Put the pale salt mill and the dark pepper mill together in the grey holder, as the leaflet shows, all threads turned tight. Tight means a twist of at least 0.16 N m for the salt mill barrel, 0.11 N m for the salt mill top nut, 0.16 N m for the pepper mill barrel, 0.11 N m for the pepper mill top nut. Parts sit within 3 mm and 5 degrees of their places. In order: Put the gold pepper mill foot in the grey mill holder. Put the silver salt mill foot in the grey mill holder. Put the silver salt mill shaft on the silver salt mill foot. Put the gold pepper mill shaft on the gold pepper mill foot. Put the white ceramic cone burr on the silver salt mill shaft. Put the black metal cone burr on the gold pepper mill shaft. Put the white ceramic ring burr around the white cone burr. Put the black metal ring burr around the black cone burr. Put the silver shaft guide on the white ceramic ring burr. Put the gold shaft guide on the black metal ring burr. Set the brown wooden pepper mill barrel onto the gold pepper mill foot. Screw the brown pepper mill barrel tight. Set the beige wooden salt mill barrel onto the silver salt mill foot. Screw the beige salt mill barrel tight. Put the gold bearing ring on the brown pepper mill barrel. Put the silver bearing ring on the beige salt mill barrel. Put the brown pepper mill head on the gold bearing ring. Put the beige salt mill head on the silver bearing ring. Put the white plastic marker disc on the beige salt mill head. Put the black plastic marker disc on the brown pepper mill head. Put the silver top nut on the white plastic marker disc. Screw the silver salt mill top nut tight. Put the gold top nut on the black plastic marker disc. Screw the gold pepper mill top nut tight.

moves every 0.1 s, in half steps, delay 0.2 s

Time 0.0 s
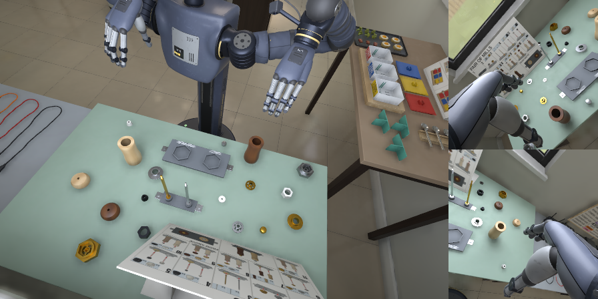C557 R444597394500600500452500412096t515488623i521606624m504606625r487607622l472604602e382556450 L544599361500600500548500588096t515512623i521394624m504394625r487393622l472396602e607591430

hold
R500496500 L500496500
R500486500e500486500 L500486500e500486500
R500474500e500472500 L500474500e500472500
R500462502e500462500 L500462502e500462500
R500452502e500458502 L500452502e498456498
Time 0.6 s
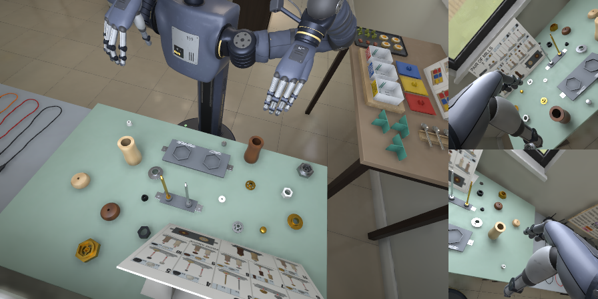C557 R444595394500600500452500412096t515488623i521606624m504606625r487607622l472604602e382555450 L544597361500600500548500588096t515512623i521394624m504394625r487393622l472396602e607590430

R500448500e502456502 L500448500e499454496
R500454500e500458500 L500454500e499456496
R500458500e500458500 L500458500e500458500
R500460500e500458500 L500458500e500458500
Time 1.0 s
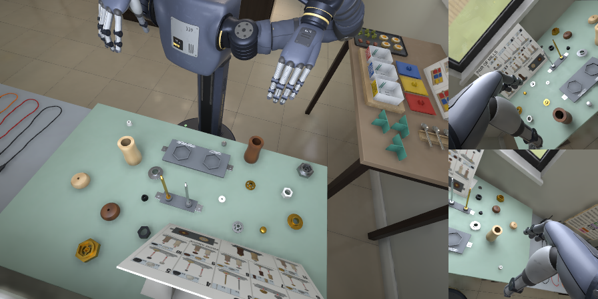C557 R444585394500600500452500412096t515488623i521606624m504606625r487607622l472604602e382546450 L544587361500600500548500588096t515512623i521394624m504394625r487393622l472396602e607581429

R500458500e500458500 L500458500e500458500
R498458500e500458500 L498458500e500458500
R498460500e498458500 L498460500e500458500
R500458500e500458500 L500458500e500458500
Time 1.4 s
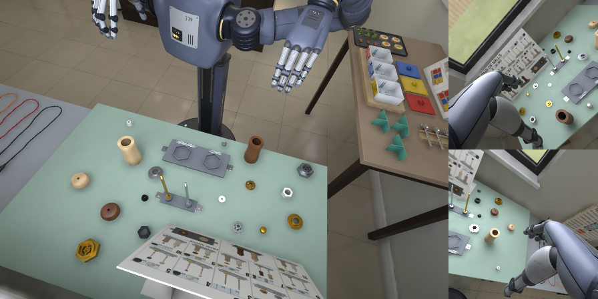C557 R444576394500600500452500412096t515488623i521606624m504606625r487607622l472604602e383537450 L544578361500600500548500588096t515512623i521394624m504394625r487393622l472396602e606572429

R500458500e500458500 L500458500e500458500
R500456502e500458500 L500456502e500458500
R500458502e500458500 L500458502e500458500
R500462500e500460500 L500462500e500460502
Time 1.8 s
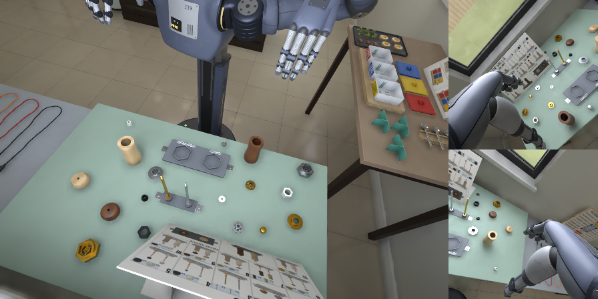C557 R444567394500600500452500412096t515488623i521606624m504606625r487607622l472604602e383528450 L544569361500600500548500588096t515512623i521394624m504394625r487393622l472396602e606562429

R500472500e498464498 L500470500e501464504
R500484500e498474498 L500484500e501476504
hold
hold
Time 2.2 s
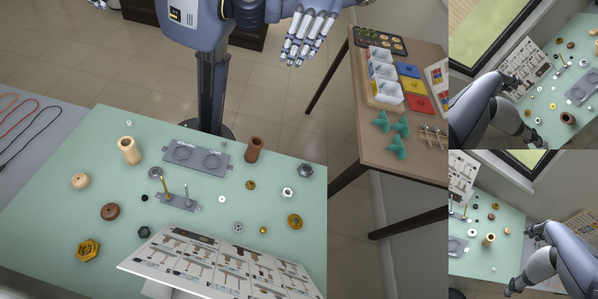C557 R444559394500600500452500412096t515488623i521606624m504606625r487607622l472604602e382520450 L544562361500600500548500588096t515512623i521394624m504394625r487393622l472396602e607554430

hold
hold
hold
B500500503
B500500513
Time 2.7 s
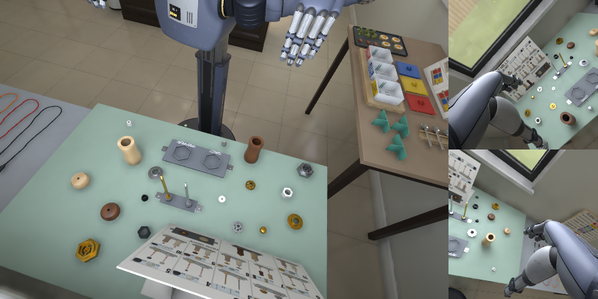C557 R444559394500600500452500412096t515488623i521606624m504606625r487607622l472604602e382519450 L544562361500600500548500588096t515512623i521394624m504394625r487393622l472396602e607553430

B500500529
L504498501 B500500544
B500500556
L505500503 B500500564
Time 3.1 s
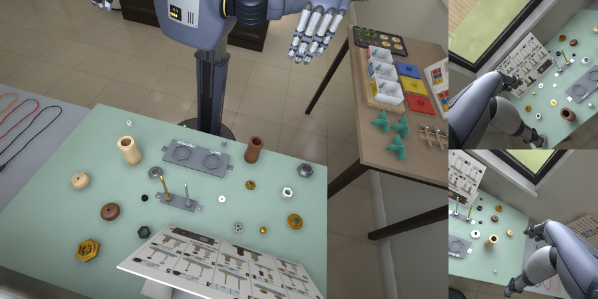C557 R448559392500600500457500410096t515488623i521606624m504606625r487607622l472604602e383519446 L550562364500600500543500590096t515512623i521394624m504394625r487393622l472396602e608553435

R504500501 B500500571
R502500501 B500500574
B500500573
B500500569
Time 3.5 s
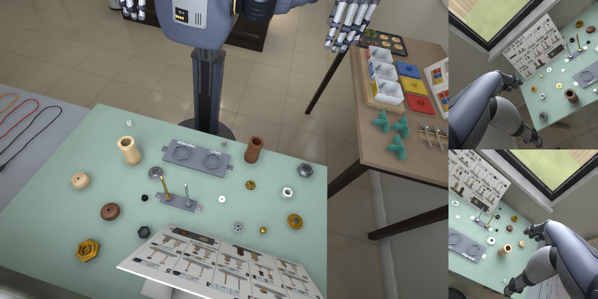C557 R466559386500600500475500403096t515488623i521606624m504606625r487607622l472604602e391519428 L572562379500600500525500597096t515512623i521394624m504394625r487393622l472396602e614553458

B500500563
B500500553
B500500541
L497498498 B500500527
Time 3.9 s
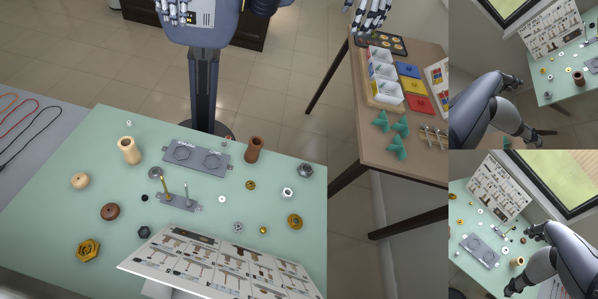C557 R485559384500600500495500400096t515488623i521606624m504606625r487607622l472604602e403519409 L590562398500600500505500600096t515512623i521394624m504394625r487393622l472396602e615553485

R496498499 B501500512
L495500496 B509500502
B523500499
B536500499
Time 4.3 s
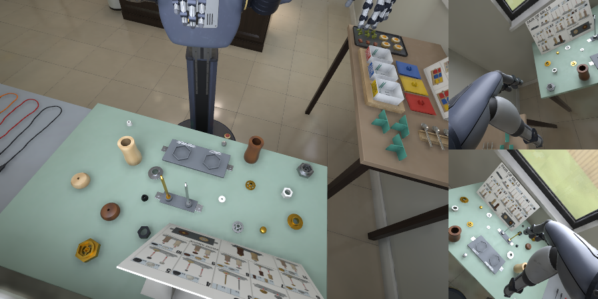C557 R491559384500600500502500400096t515488623i521606624m504606625r487607622l472604602e409518402 L595562405500600500498500600096t515512623i521394624m504394625r487393622l472396602e614553496

B539500499
R500506484 B533500499
B518500500
hold
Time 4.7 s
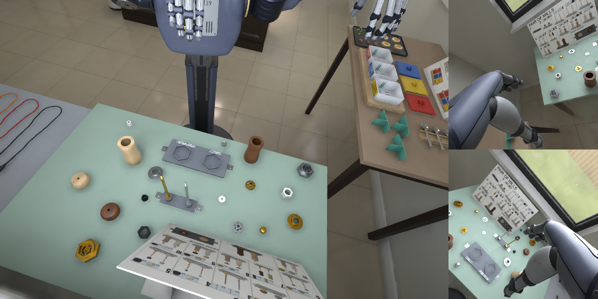C557 R491559368500600500502500400096t515488623i521606624m504606625r487607622l472604602e409518389 L594562389500600500498500600096t515512623i521394624m504394625r487393622l472396602e614553483

hold
hold
hold
hold
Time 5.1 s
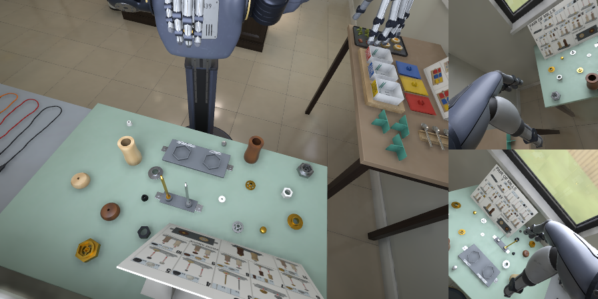C557 R490559367500600500502500400096t515488623i521606624m504606625r487607622l472604602e409519385 L594561389500600500498500600096t515512623i521394624m504394625r487393622l472396602e615553478

hold
hold
L500496510
hold
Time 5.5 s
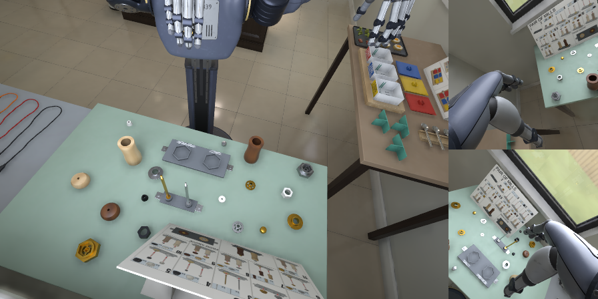C557 R490560365500600500502500400096t515488623i521606624m504606625r487607622l472604602e409519385 L594562386500600500498500600096t515512623i521394624m504394625r487393622l472396602e615553478

E499500
E486502
E459505
E425509
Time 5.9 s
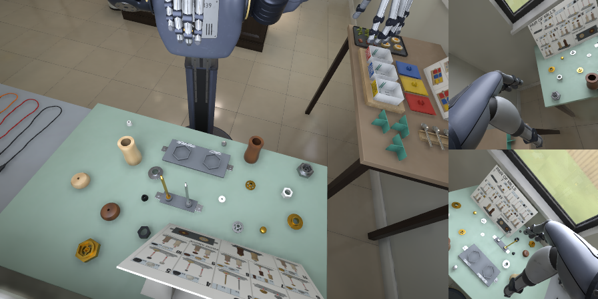C557 R490559367500600500502500400096t515488623i521606624m504606625r487607622l472604602e409519385 L594562388500600500498500600096t515512623i521394624m504394625r487393622l472396602e615553478

E398513
E387514
E395514
E421510
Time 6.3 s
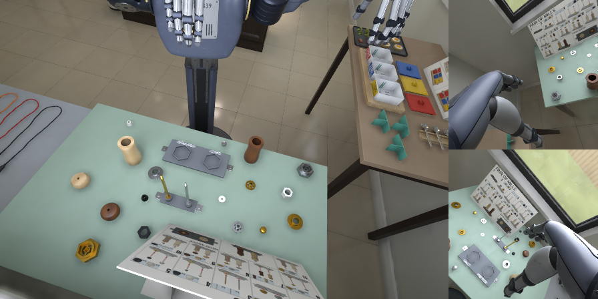C557 R490559366500600500502500400096t515488623i521606624m504606625r487607622l472604602e409519385 L594562388500600500498500600096t515512623i521394624m504394625r487393622l472396602e615553478

hold
hold
hold
hold
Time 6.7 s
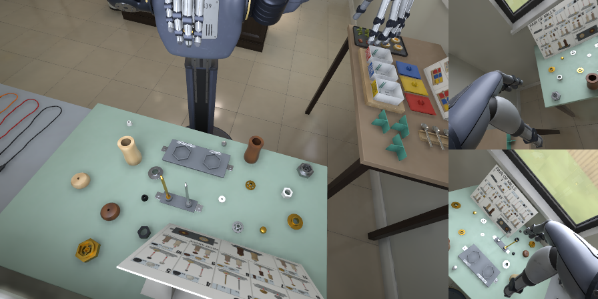C557 R490559366500600500502500400096t515488623i521606624m504606625r487607622l472604602e409519385 L594562387500600500498500600096t515512623i521394624m504394625r487393622l472396602e615553478

hold
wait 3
Ri501500500r500494501l500499500
Ri502500500m501500500r500467498l502482507
Rm502500500r502438474l505451500
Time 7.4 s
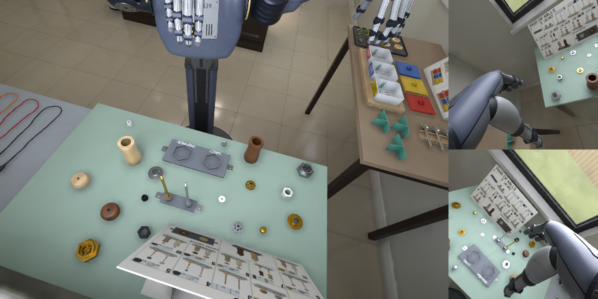C557 R490559366500600500502500400096t515488623i521606624m504606625r487607622l472604602e409519385 L594562387500600500498500600096t515512623i521394624m504394625r487393622l472396602e615553478

Ri502500500m502500500r502443453l507437475
Rr503467451l505454453
Rr502492471l503482460
Rl500499479
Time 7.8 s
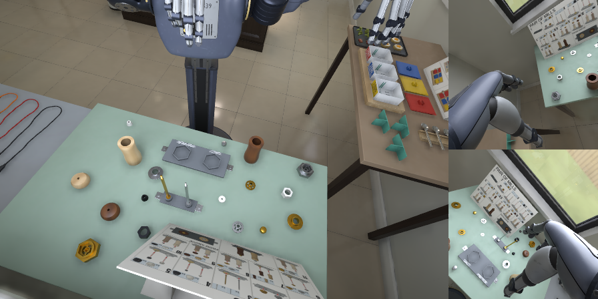C557 R490559366500600500502500400096t515488623i523606624m506606625r488547599l476556603e409519385 L594562387500600500498500600096t515512623i521394624m504394625r487393622l472396602e615553478

Rl501500496
R494504492t500507501i500490501m500492500r500501496l501501496 L494504494500502500500
R482514478500502500500t500512501i500487501m500488500 L486512482500508500500
R468528462500506500500t500508501i500493500m500488500l500501498 L476526466500514500500
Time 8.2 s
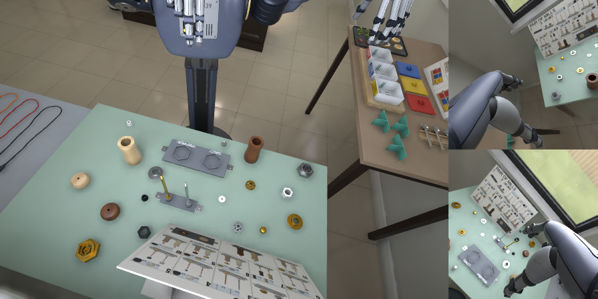C557 R490559366500600500502500400096t515488623i524605624m506606625r490539570l478538562e409519385 L594562387500600500498500600096t515512623i521394624m504394625r487393622l472396602e615553478

R459542446500508500500t500506500i500496500m500495500 L468542456500520500500
R451554435500510500500t500504500i500498500r500500499 L465556450500524500500
R447562431500510500500t500514501i499492501m500495500r500500498l500500498 L461566446500526500500
R447564431500510500500t500505500i500498500m500497500r500500499l500499500 L461570446500528500500
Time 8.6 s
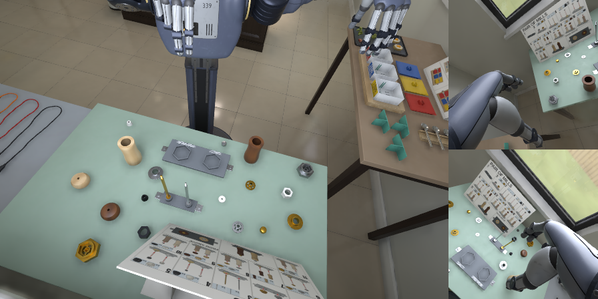C557 R485565359500600500498500400082t515498624i524595625m506594625r490540567l479539560e404523383 L590567381500600500508500600096t515512623i521394624m504394625r487393622l472396602e618554472

R447566431500510500500t500499500i500501500m500499500l500500501e460544492 L461574448500528500500
R447570431500510500500r500500501l500500501e464542494 L463576448500528500500
R447570433498510500500 L463578450498530500500
R447570433498512500500 L463578450498530500500
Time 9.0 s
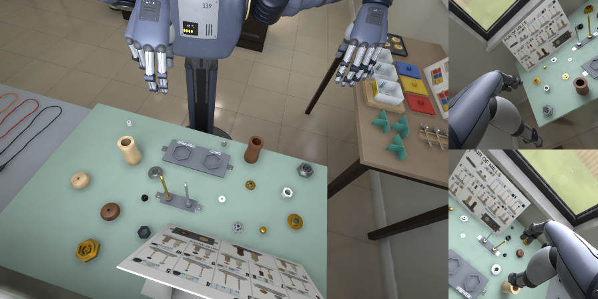C557 R473578344500600501491501400071t515505625i524590626m506591625r490540565l479539559e395533380 L582582370500600500528499596096t515512623i521394624m504394625r487393622l472396602e623560460

R449572433498512500500 L465580450500528500500
R449572433500510500500 L465580450500528500500
R449572433500510500500 L467580452498528500500
R449572433498510500500e486538494 L466578456498528500500
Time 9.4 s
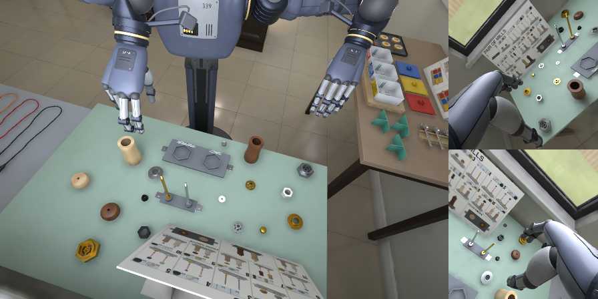C557 R462594330500600500483500402076t515502624i524592626m506592625r490540566l479539560e389543378 L574599359500600501548499588096t515512623i521394624m504394625r487393622l472396602e625569446

R449572435498512500500e492536492 L468576458500528500500
R449572437498512500500e492538492 L474570464500524500500
R449574435500510500500e496540490 L478562470498520500500
R449574435500510500500 L484550478498516500500
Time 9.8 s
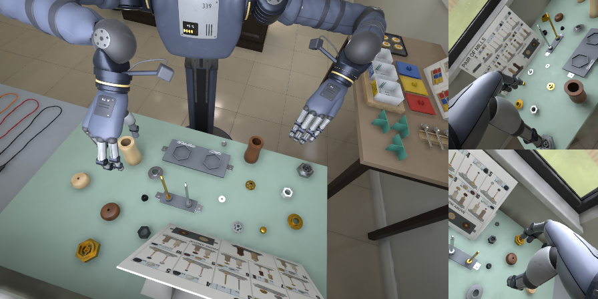C557 R451609315500600500475500403076t515502624i524592626m506592625r490540566l479539560e385552376 L567616349500600500565499576096t515512623i521394624m504394625r487393622l472396602e625581432

R451574437498510500500 L488538486500512500500
R453576437498510500500 L492526492500508500500
R453576437498510500500 L496512496
R453576437498512500500e520540482
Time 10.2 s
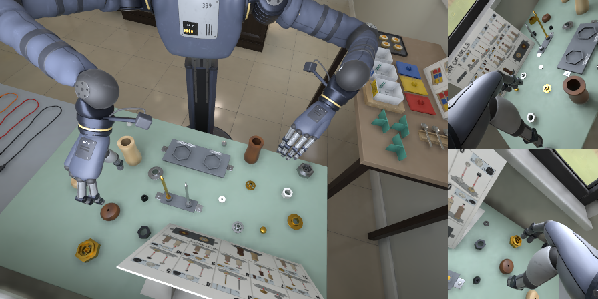C557 R440625301500600501468501405076t515502624i524592626m506592625r490540566l479539560e385561374 L563627344500600500574500567096t515512623i521394624m504394625r487393622l472396602e623589425

R453576437498512500500e526540480
R455576440498510500500e530546478
R455576442498510500500e532550482
R461572448498510500500e538550480
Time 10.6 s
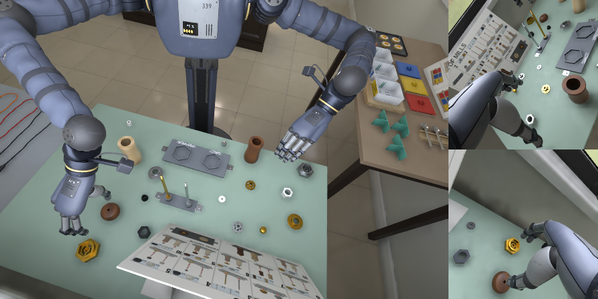C557 R430642288500600501460501408076t515502624i524592626m506592625r490540566l479539560e389571370 L563629343500600500576500566096t515512623i521394624m504394625r487393622l472396602e622590425

R468562454498508500500e540546482
R474550464498506500500
R482538474498506500500
R490526484
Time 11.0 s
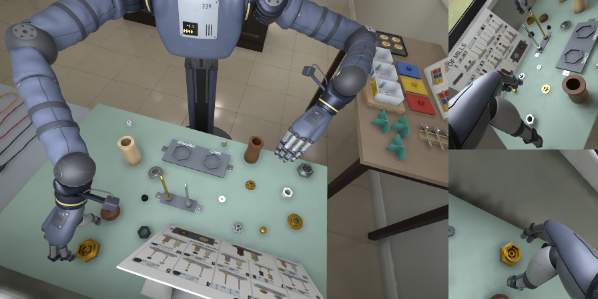C557 R421658277500600501454500411076t515502624i524592626m506592625r490540566l479539560e397581366 L563629343500600500575500566096t515512623i521394624m504394625r487393622l472396602e622590425

R496510492
hold
hold
R502512502t500503500i500497500m500497500
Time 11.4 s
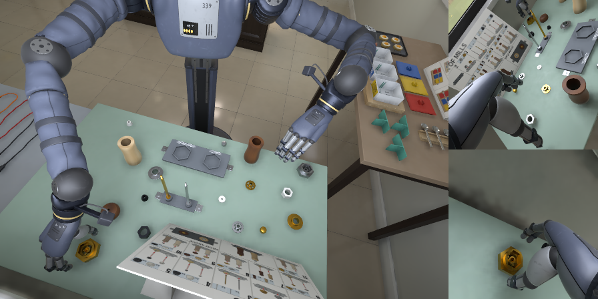C557 R418664273500600500452500412076t515502624i524592626m506592625r490540566l479539560e402586365 L563629343500600500575500566096t515512623i521394624m504394625r487393622l472396602e622590425

R502524504t500505500i500496500m500495500
R504534504i500496500
R502532500t500504500i500496500m500496500
R500528502t500509500i500496500m500496500r500500499l500500499
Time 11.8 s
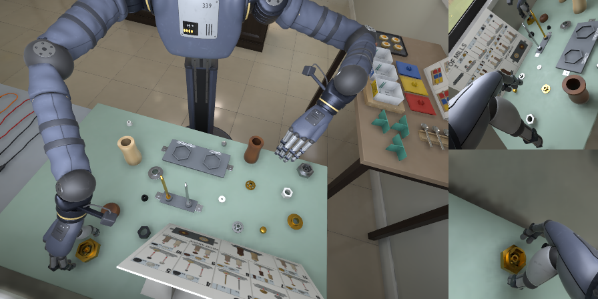C557 R419667273500600500452500412070t515505624i524589626m506589625r490540566l479539560e402588365 L563629343500600500575500566096t515512623i521394624m504394625r487393622l472396602e622590425

R500518500t500502500i500498500m500498500r499500500l501500500
Rt500510500i500495500m500494500r500500499l500500499
R500502500t500497500i500501500m500501500r500500501l500500501
R498500500i500501500
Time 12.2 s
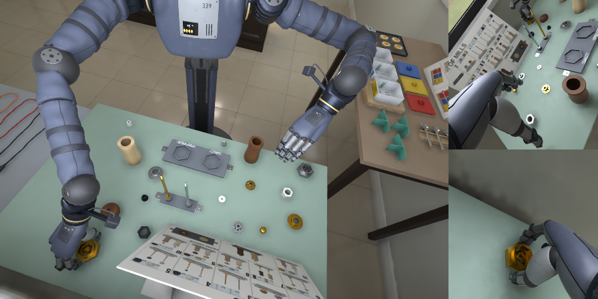C557 R419672273500600500452500412060t515511625i524586626m506585625r490540566l479539559e404591365 L563629343500600500575500566096t515512623i521394624m504394625r487393622l472396602e622590425

hold
Rt500504500i500496500m500495500
Rt500504500m500495500
Rt500504500m500495500
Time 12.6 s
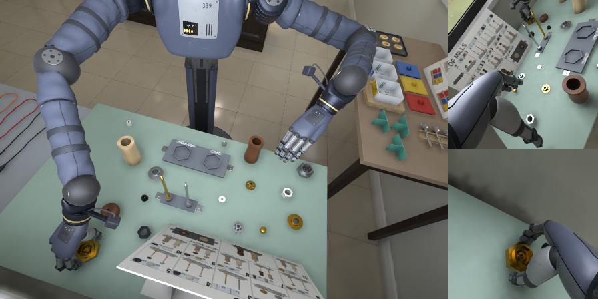C557 R419672273500600500452500412062t515509625i524586626m506586625r490540567l478539560e404592365 L563629343500600500575500566096t515512623i521394624m504394625r487393622l472396602e622590425

Rt500504500i500495500m500495500
Ri500495500m500495500
Rt500499500i500495500m501500500
Rt500504499i500499499m500498499r500500499l501500499
Rt501514498i499495499m500494498r500500497l501500497
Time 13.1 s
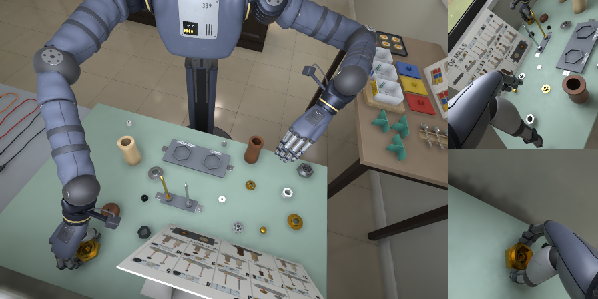C557 R419672273500600500452500412052t515513625i524580626m506580626r490540567l478539560e404592365 L563629343500600500575500566096t515512623i521394624m504394625r487393622l472396602e622590425

Rt502524496i499492499m500489498
Rt501524496i499490499m500489498r500500497
Rt501524495i499488498m500487497r500500497l501500497
Ri499487498r500500497
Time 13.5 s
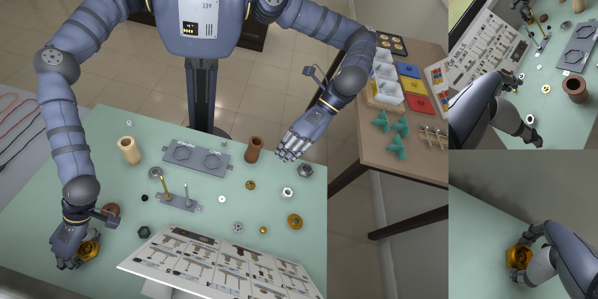C557 R419672273500600500452500412050t515515624i523579625m506579625r490540564l479539558e404592365 L563629343500600500575500566096t515512623i521394624m504394625r487393622l472396602e622590425

Rr500500497
Rr500500497l500500498
hold
R500496502r500501497l500500498
R500486504
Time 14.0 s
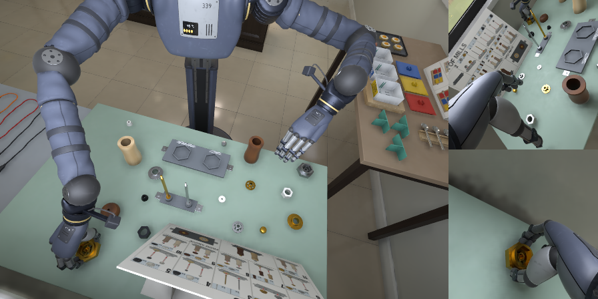C557 R419672273500600500452500412049t515515624i523579625m506579625r490540561l480539555e404592365 L563629343500600500575500566096t515512623i521394624m504394625r487393622l472396602e622590425

R498474508500494498500
R502464528500482498500r499501499l500501499e448460513
R503458548500472500500
R511460564500464500500
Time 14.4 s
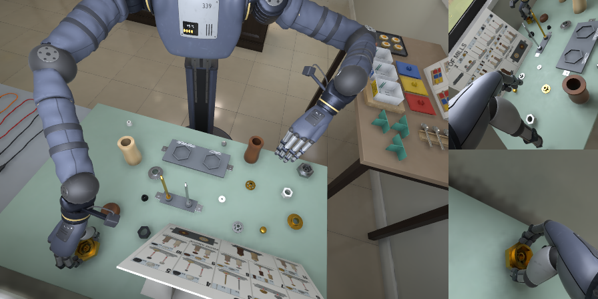C557 R419670274500600500453500412049t515515624i523579625m507579625r491541558l479539553e402590365 L563629343500600500575500566096t515512623i521394624m504394625r487393622l472396602e622590425

R519464570500462500500r500501499l500501499
R525468572500460500500
R531472572502460500500
R533478570502460500500e456474534
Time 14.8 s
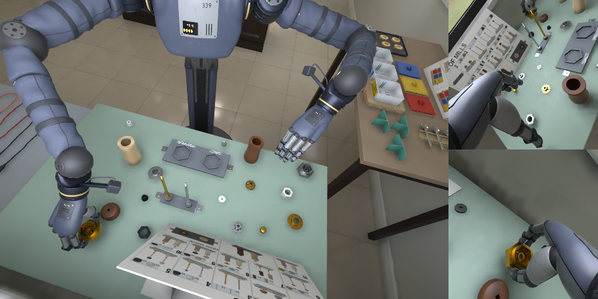C557 R421662286500600499476499403049t515515624i524579625m507579625r490541557l479540552e386581372 L563629343500600500575500566096t515512623i521394624m504394625r487393622l472396602e622590425

R537482570502460500500e462476532
R539482570502460498500e466484530
R541484570500460498500e472484530
R541488568500460500500
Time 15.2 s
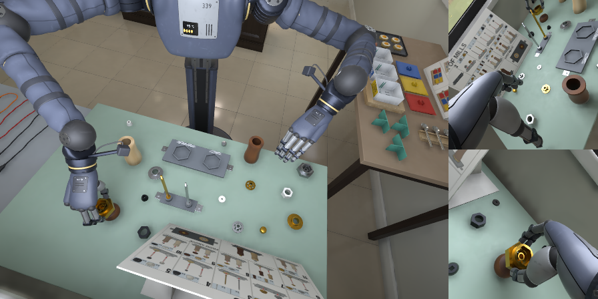C557 R427657299499600499501499400049t515515624i524579625m507579625r490542556l478541551e376576379 L563629343500600500575500566096t515512623i521394624m504394625r487393622l472396602e622590425

R543490568502460500500r500501499l500501500
R545490566502460500500
R547492566500462500500
R547492566500462498500
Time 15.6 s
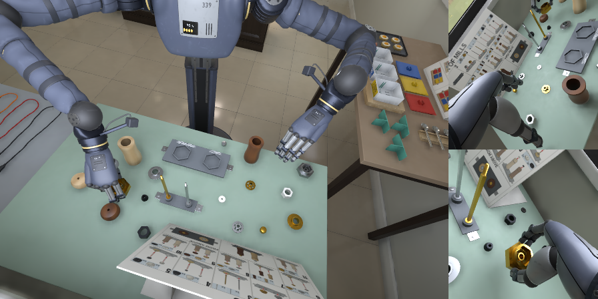C557 R435654314500600499530499405049t515515624i524579625m507579625r490542556l478541551e370573385 L563629343500600500575500566096t515512623i521394624m504394625r487393622l472396602e622590425

R547494564502460498500e500486502
R549496563502460500500e504482496
R553498563500462500500e510486490
R555500563500462500500
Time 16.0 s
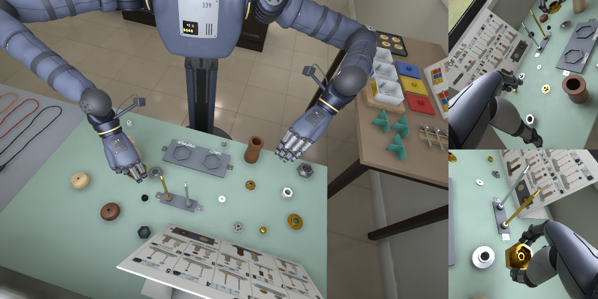C557 R446652330500600499559499419049t515515624i524579625m507579625r490543556l478542551e369571387 L563629343500600500575500566096t515512623i521394624m504394625r487393622l472396602e622590425

R555500561500460500500
R555502557502460500500
R557506555502462500500
R560510547500464500500
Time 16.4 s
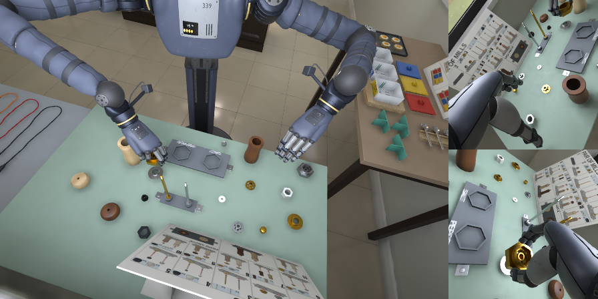C557 R458652343500600499580499440049t515515624i524579625m507579625r490543556l478542551e371569384 L563629343500600500575500566096t515512623i521394624m504394625r487393622l472396602e622590425

R558510539500466498500
R548510529500472498500
R536510516500480500500
R518506508500490500500
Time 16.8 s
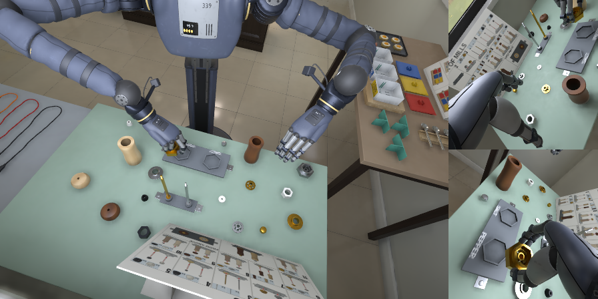C557 R470654353500600499593500463049t515515624i524579625m507579625r490543556l478542551e379568377 L563629343500600500575500566096t515512623i521394624m504394625r487393622l472396602e622590425

R506502502
hold
hold
R500510512500498500500
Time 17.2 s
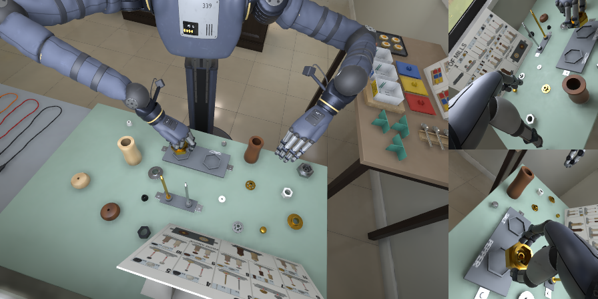C557 R475656355500600499596499472049t515515624i524579625m507579625r490543556l478542551e384567374 L563629343500600500575500566096t515512623i521394624m504394625r487393622l472396602e622590425

R500524520
R500536520500498500500
R500542512500498500500
R500536506
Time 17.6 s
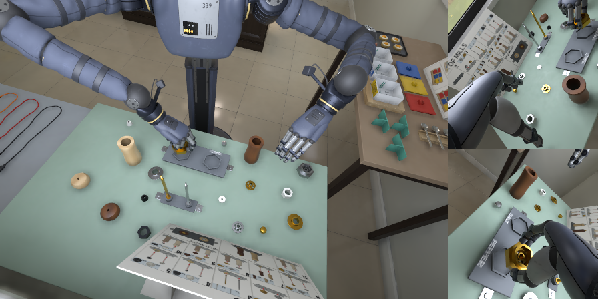C557 R475658358500600499596499473049t515515624i524579625m507579625r490543556l478542551e383570374 L563629343500600500575500566096t515512623i521394624m504394625r487393622l472396602e622590425

R500526502
R500516500
R500510500
R500508500
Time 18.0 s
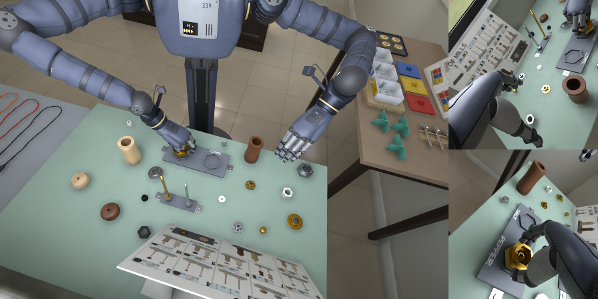C557 R475666359500600500597500474049t515515624i524579625m507579625r490543556l478542551e383577373 L563629343500600500575500566096t515512623i521394624m504394625r487393622l472396602e622590425

R500506500
R500504500
hold
hold
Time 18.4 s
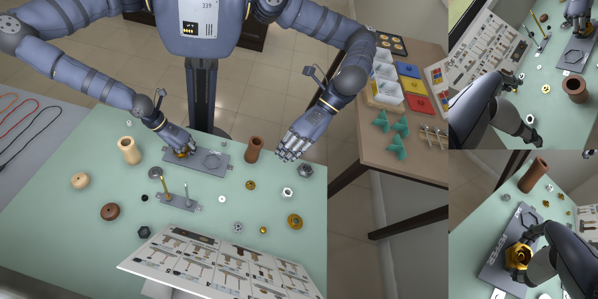C557 R475668359500600499597499474049t515515624i524579625m507579625r490543556l478542551e384579373 L563629343500600500575500566096t515512623i521394624m504394625r487393622l472396602e622590425

hold
Rt500512499i500494500m500493499
Rt500501500i500499500m500499500
Rt500499500i500502500m500501500
Rt500498500i500503500m500503500
Rt500497500i500504500m500504500
